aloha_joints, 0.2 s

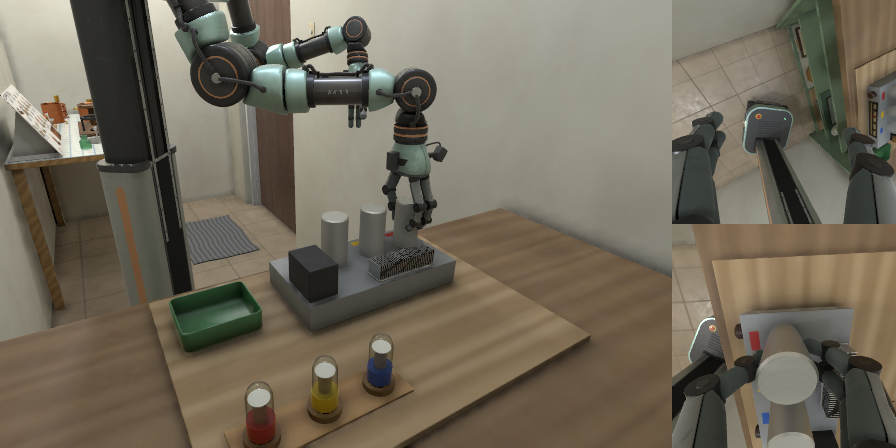R joints 17 -3 75 -4 -91 56, 512 -220 113, 3 -2 -100, 56 -82 3, 36, tips 0 -27 144, 12 28 146, -12 26 145. L joints -1 19 111 40 -102 113, 412 240 214, 6 -33 -94, 16 -93 34, 126, tips 0 75 145, 12 -74 147, -12 -74 147. Torso joints 922. Base. Camera 421 -950 427, -5 91 -41, 100 6 2
[-0.016, 0.338, 1.937, 0.693, -1.782, 1.964, 1.00, 0.000, 0.075, 0.145, 0.012, -0.074, 0.147, -0.012, -0.074, 0.147, 0.298, -0.048, 1.306, -0.062, -1.581, 0.982, 0.29, 0.000, -0.027, 0.144, 0.012, 0.028, 0.146, -0.012, 0.026, 0.145, 0.922, 0.000, 0.000, 0.000]

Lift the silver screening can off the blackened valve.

[-0.010, 0.336, 1.935, 0.692, -1.788, 1.964, 1.00, 0.000, 0.075, 0.145, 0.012, -0.074, 0.147, -0.012, -0.074, 0.147, 0.302, -0.048, 1.291, -0.058, -1.583, 0.983, 0.17, 0.000, -0.001, 0.134, 0.012, 0.006, 0.140, -0.012, 0.006, 0.139, 0.921, 0.000, 0.000, 0.000]
